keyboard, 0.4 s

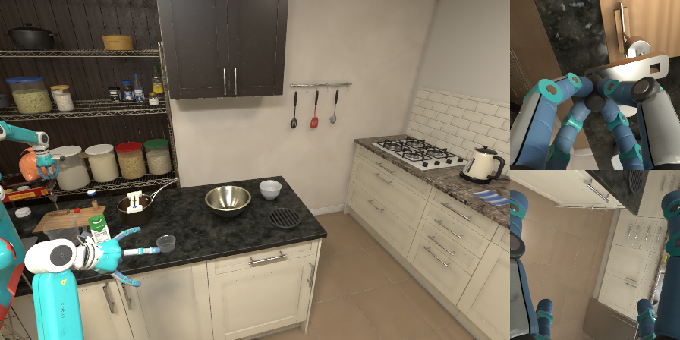R -321 543 549, 46 61 64, 87 -45 -19, 126, tips 0 -73 123, 72 0 123, 0 72 123, -72 0 123. L -1067 666 1234, -1 100 2, 75 2 -66, 12, tips 0 12 122, 12 0 123, 0 -13 122, -13 0 123. Base. Camera 886, 1 44 90, 100 -1 0

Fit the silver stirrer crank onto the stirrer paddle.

L> a1 f9 w2 j1 x11 middle -1 0 1
